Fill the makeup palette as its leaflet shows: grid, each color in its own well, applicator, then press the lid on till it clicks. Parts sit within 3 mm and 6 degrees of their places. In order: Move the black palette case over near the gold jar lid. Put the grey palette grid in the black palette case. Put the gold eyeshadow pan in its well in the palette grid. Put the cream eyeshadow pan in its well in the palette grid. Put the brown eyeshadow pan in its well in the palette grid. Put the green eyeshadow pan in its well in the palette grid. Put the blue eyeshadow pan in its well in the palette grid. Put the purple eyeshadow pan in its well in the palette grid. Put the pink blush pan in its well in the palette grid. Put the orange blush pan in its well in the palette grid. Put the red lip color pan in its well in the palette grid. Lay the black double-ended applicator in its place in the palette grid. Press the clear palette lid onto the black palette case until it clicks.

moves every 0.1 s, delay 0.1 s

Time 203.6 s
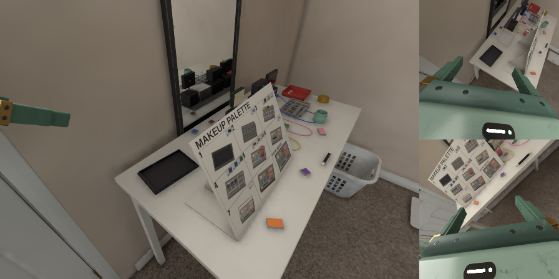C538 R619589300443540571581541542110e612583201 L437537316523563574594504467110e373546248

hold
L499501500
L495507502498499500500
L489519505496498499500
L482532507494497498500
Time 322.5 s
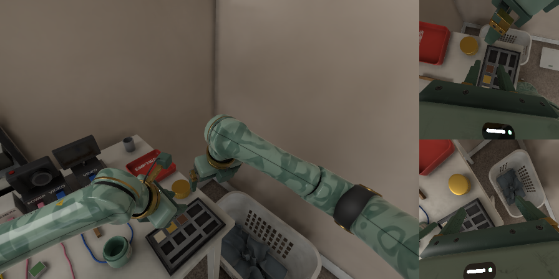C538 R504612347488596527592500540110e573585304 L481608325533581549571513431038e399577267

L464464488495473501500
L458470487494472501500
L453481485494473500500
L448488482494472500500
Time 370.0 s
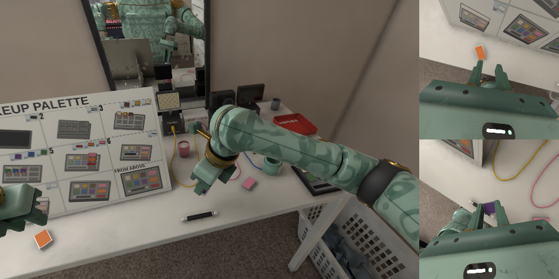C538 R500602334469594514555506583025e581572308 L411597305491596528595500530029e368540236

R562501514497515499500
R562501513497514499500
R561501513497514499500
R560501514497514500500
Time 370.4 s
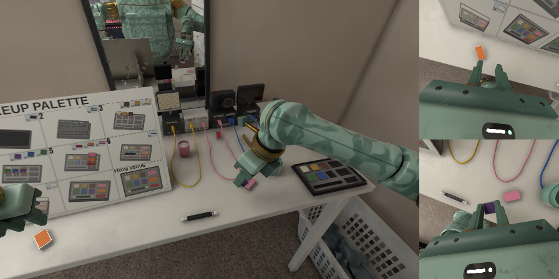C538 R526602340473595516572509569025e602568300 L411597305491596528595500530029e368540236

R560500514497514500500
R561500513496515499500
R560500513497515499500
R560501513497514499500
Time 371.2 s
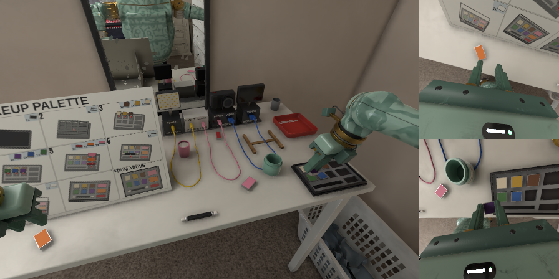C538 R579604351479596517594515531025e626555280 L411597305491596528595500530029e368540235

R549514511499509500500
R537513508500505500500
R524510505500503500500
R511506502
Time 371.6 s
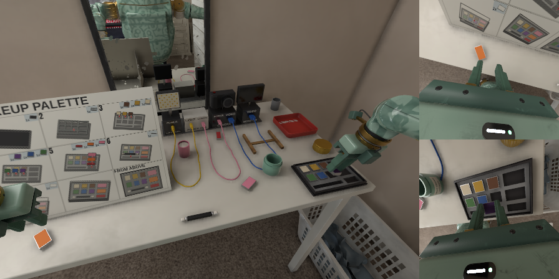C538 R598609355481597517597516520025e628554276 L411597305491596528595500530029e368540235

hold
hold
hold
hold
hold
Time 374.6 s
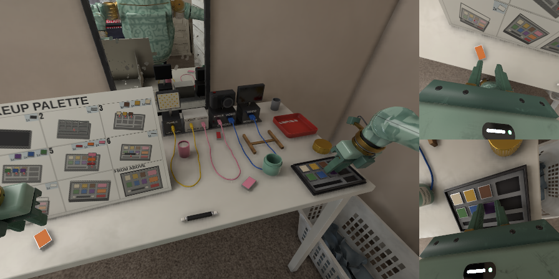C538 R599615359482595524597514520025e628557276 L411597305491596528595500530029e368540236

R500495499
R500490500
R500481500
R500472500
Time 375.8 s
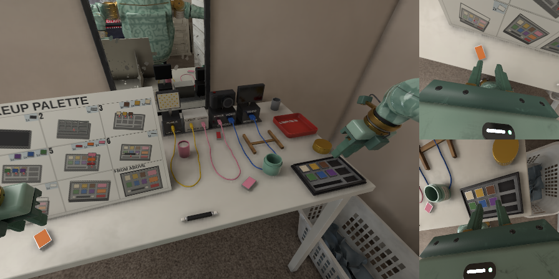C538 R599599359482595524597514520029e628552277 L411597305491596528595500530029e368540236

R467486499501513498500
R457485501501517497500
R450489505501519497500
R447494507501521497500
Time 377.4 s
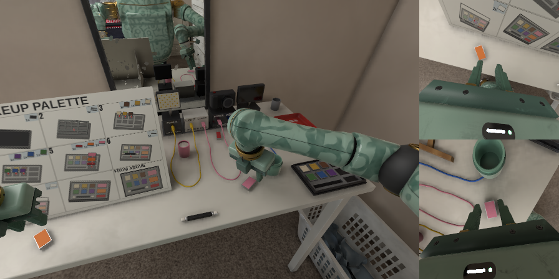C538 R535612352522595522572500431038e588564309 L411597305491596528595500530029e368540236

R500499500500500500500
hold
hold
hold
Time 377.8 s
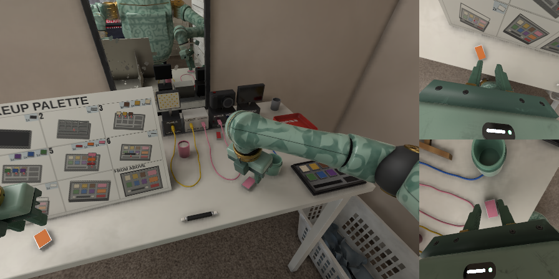C538 R534613352522595522572500430038e588564309 L411597305491596528595500530029e368540236

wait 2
R500500499
R499501497
R499502496500499500500
R498503496500498500500
R498503496500498501500
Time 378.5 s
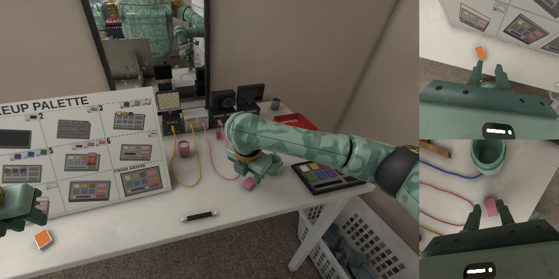C538 R534614351522595522572500431038e588564309 L411597305491596528595500530029e368540236

R498504497
R500505499
R500505500
R500505499
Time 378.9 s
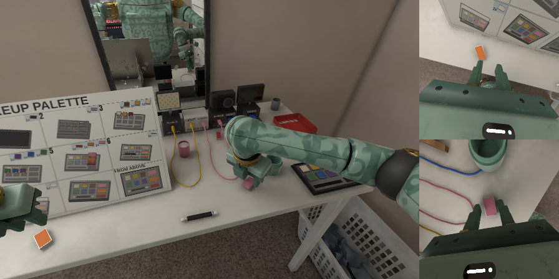C538 R533616350521595523573500432038e588566308 L411597305491596528595500530029e368540236

R500505499
R500505499
R500505499
R500505499
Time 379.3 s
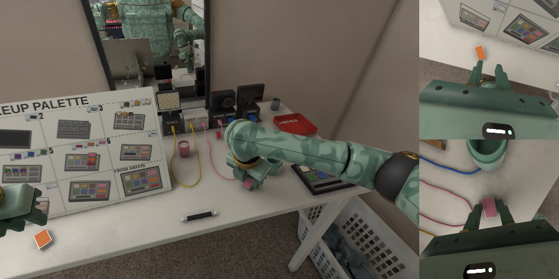C538 R533618350521595523573500432038e588567308 L411597305491596528595500530029e368540236

R500499500
hold
hold
hold
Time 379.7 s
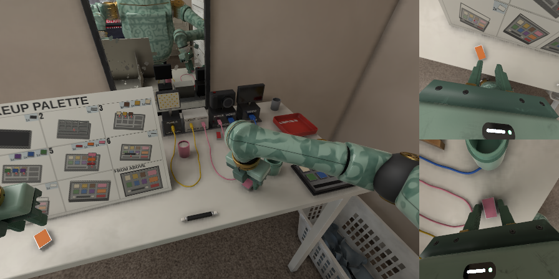C538 R533619350520595523573501432038e588567308 L411597305491596528595500530029e368540235

hold
hold
R501497499
R501494499500500499500
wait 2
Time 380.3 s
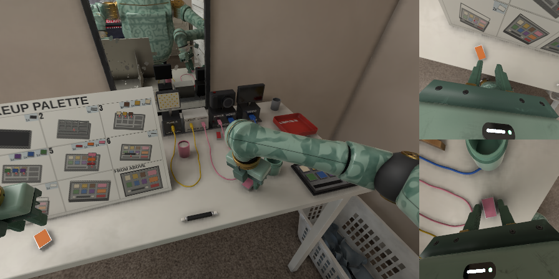C538 R533617350521595523573500432038e588567308 L411597305491596528595500530029e368540236

hold
R500499500500500500462
hold
hold
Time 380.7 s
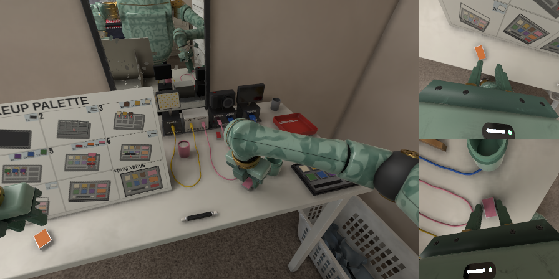C538 R533617351521595523573500432025e587567308 L411597305491596528595500530029e368540236

hold
R500495499
R500487499
R500474500
R500459501
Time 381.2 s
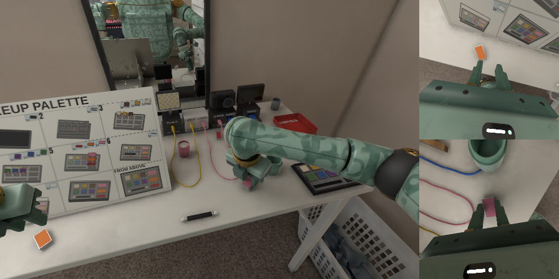C538 R533615350521595523573500432025e588565309 L411597305491596528595500530029e368540235

R501462501
R501480500
hold
hold
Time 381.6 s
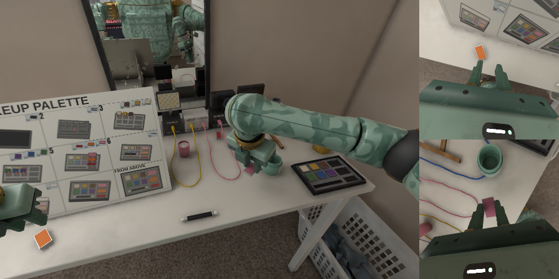C538 R533602351521595523573500432025e588557311 L411597305491596528595500530029e368540236

hold
R509493501500503501500
R519486504500505502500
R533481508500508503500
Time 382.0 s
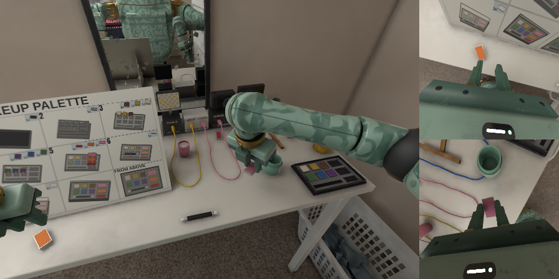C538 R535601351521595522572500431025e589556311 L411597305491596528595500530029e369540235

R544480511501511503500
R552484514502513503500
R555491515502513502500
R557496515501512503500
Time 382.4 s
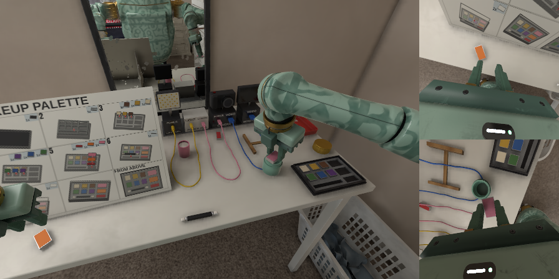C538 R552593355520596521561504421025e602551305 L411597305491596528595500530029e368540236

R557499514502512503500
R558501514502513503500
R557504514502513503500
R555513514502513503500
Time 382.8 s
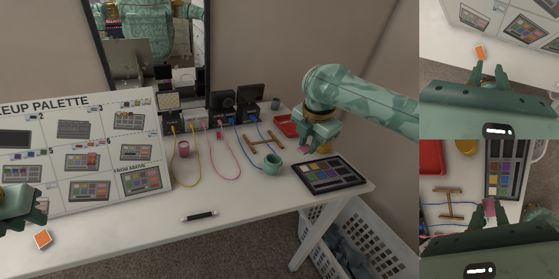C538 R577593361519596519545509411025e613551297 L411597305491596528595500530029e368540236

R551522513503512502500
R544530511503511502500
R535533509503509502500
R524529506502507501500
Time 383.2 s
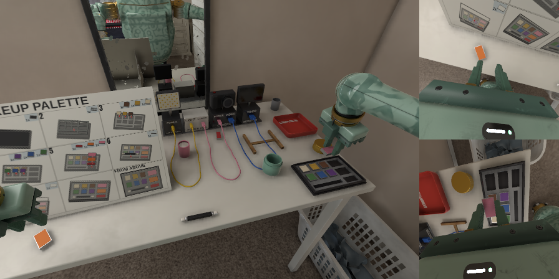C538 R599601367518597518528513405025e618553291 L411597305491596528595500530029e368540235

R514520503501504500500
R505510501501502500500
hold
hold
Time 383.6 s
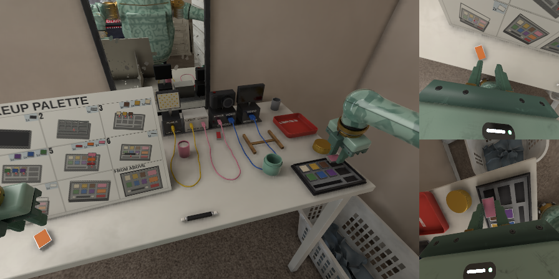C538 R606610368518597519521515403025e619556289 L411597305491596528595500530029e368540235

R500499499
hold
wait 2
R505504502
R510509503
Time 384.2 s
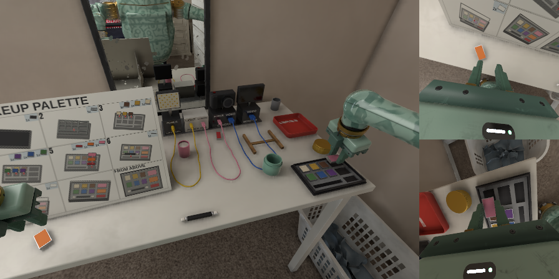C538 R606610368518596519520515403025e619556289 L411597305491596528595500530029e368540236

R508510502
R504508501
R502504499
R502501498
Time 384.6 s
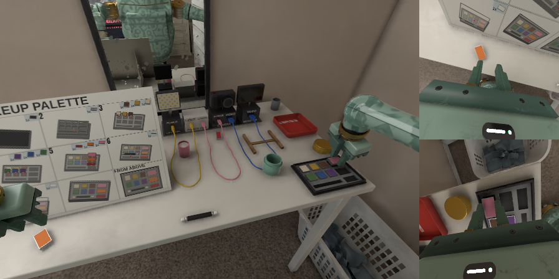C538 R609614370518597519521515403025e618557289 L411597305491596528595500530029e368540235

R502500498
R503499498
hold
R502500499
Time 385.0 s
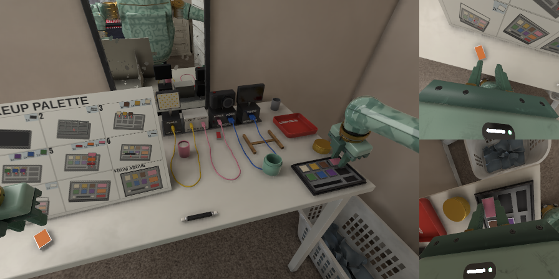C538 R610615369518596519521515403025e619557289 L411597305491596528595500530029e368540235

R501501499500500497500
R500501500500500495500
R499500500
R499500500500500499515
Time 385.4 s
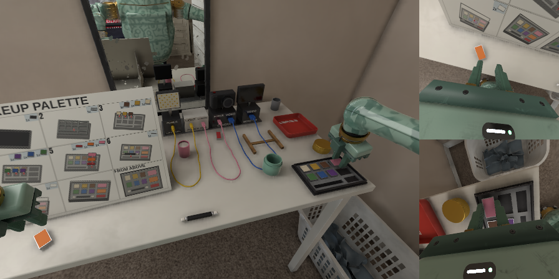C538 R611615369522596519521514403025e619557289 L411597305491596528595500530029e368540236

R500500499499500500504
R500499499
R500495500500500500500
R500489500
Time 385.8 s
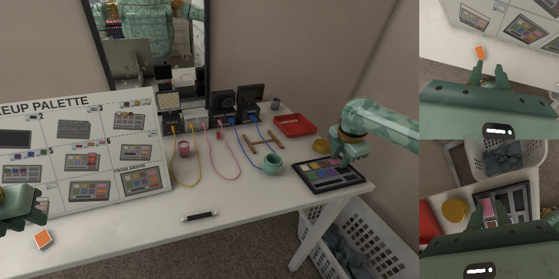C538 R610615369522596518521513403029e618557289 L411597305491596528595500530029e368540235

R500480500
R500472500
R500467500
R500469500
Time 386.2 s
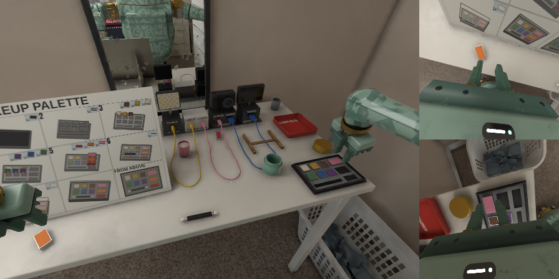C538 R610608369522596519521514403029e619555289 L411597305491596528595500530029e368540235

R500481500
R500493500
hold
hold
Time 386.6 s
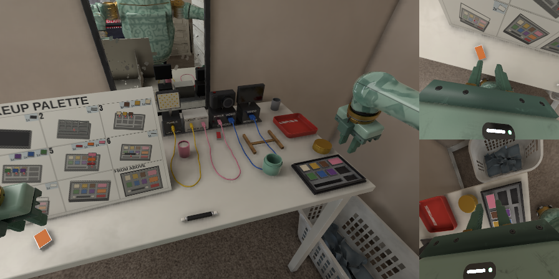C538 R610599369522596518521514403029e619552290 L411597305491596528595500530029e368540236

R495499498500494499500 L496506500500495500515
R490499496500488499500 L492513501500489500500
R485499494499482498500 L488521503500482500500
R481500493499477498500 L485526504500477500500
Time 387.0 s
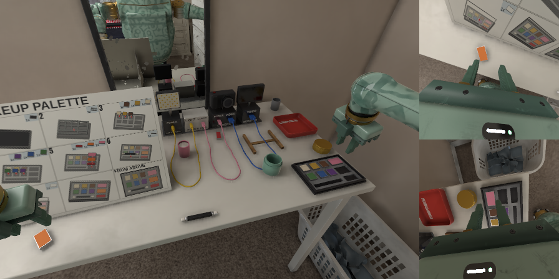C538 R607599368521595521533513406029e620552289 L409601306488596526591500540044e369541236

R479500493499475498500 L484528503500476500500
R478499492498474498500 L484525502501478500500
R478499492498474498500 L488520502501483500500
R478500492499474498500 L492513501500489500500
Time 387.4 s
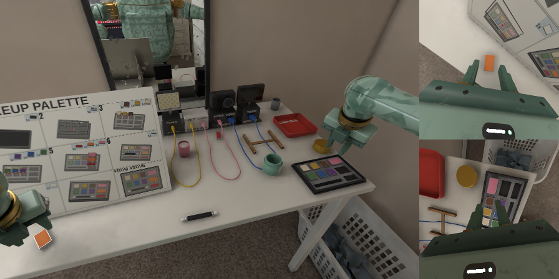C538 R598599365517595526566509425029e622553287 L402612307480596521573500568044e370545239

R478500492499474498500 L496506500500494500500
R478499492498474498500 L499501500
R477499492498474498500
R477500491499474498500
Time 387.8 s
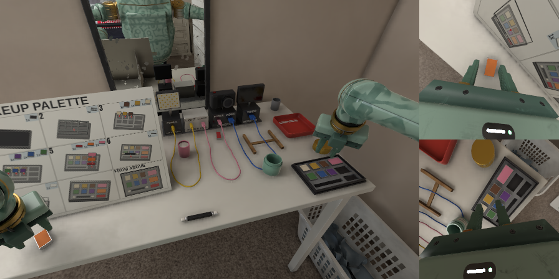C538 R589599362510595529589504456029e622553286 L401615308479596519567500574044e370547240

R479500492499475498500
R481499492499477499500
R484499494499482499500
R490499496499488499500
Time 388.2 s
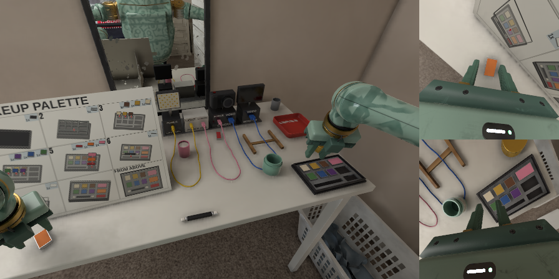C538 R580599359503595530599501490029e622554286 L401615308479596519567500574044e370547240

R495499498499494500500
hold
hold
hold
hold
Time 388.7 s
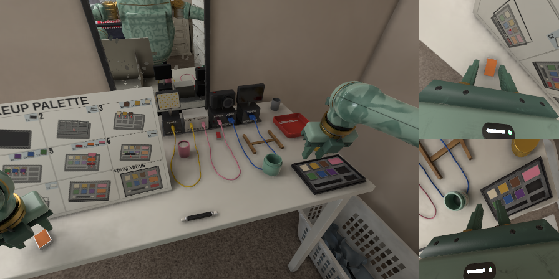C538 R578599358501596529600500498029e622554286 L401615308479596519567500574044e370547240

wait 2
L501500500
L502502501
L503503501500499500500
L503503501
L502504500501499500500
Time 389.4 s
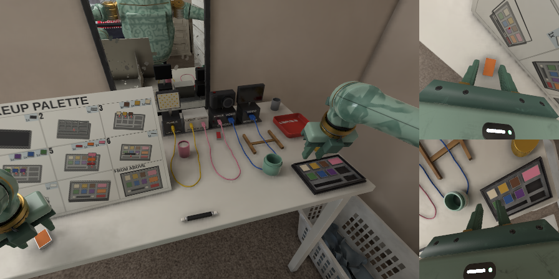C538 R578599358501596529600500498029e622554286 L402616308479596519567500574044e371547241

L501505500
L501505500
L501505500
L500505499
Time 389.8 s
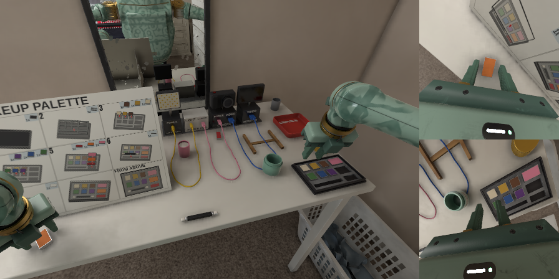C538 R578599358501596529600500498029e622554286 L402618309479596520566500575044e371548242

L500504499
L500504500
L500505500
L500505499
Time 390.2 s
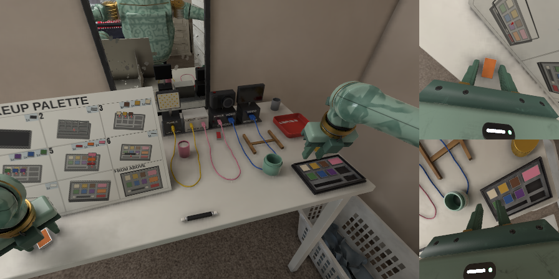C538 R578599358501596529600500498029e622554286 L402620309479596520566500575044e371549242

L500500500
hold
hold
L500500499
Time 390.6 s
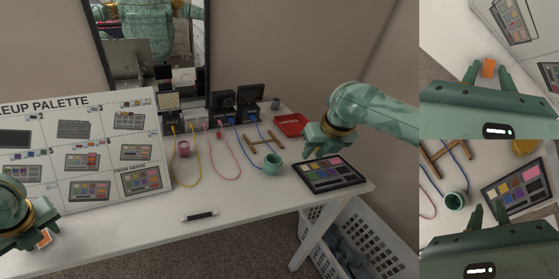C538 R578599358501596529600500498029e622554286 L402620309479596520566500575044e371549242

hold
hold
L500497499499500500500
L500494499
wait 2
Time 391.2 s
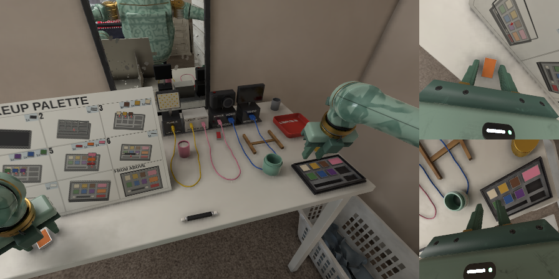C538 R578599358501596529600500498029e622554286 L402619309478596519566500575044e371549242

hold
L500499500500500500460
L500499499500500500460
L500499499500500500471
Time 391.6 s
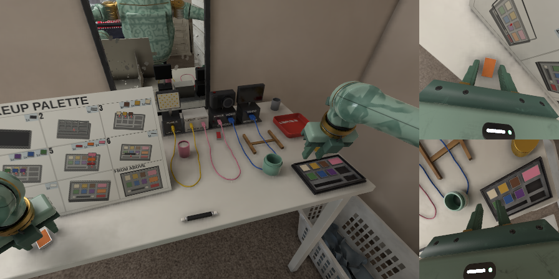C538 R578599358501596529600500498029e622554286 L402619309479596519566500575029e371549242

hold
L500495500
L500487500
L500474500
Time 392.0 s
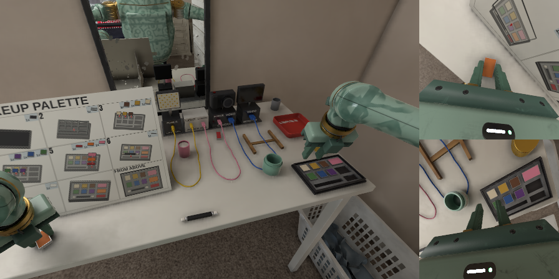C538 R578599358501596529600500498029e622554286 L402618308479596519566500575025e371548242

L500459500
L500462500
L500480499
hold
